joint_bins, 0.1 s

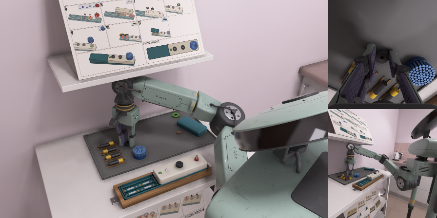R joints 58 107 -73 92 -72 106 -66, 726 -82 888, 0 0 -100, -96 -26 0, 22. Torso joints 495. Base. Camera 38 475 1611, 56 -62 -55, -73 -68 1

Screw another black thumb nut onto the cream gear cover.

139 123 137 139 126 117 129 27 128 128 128 128
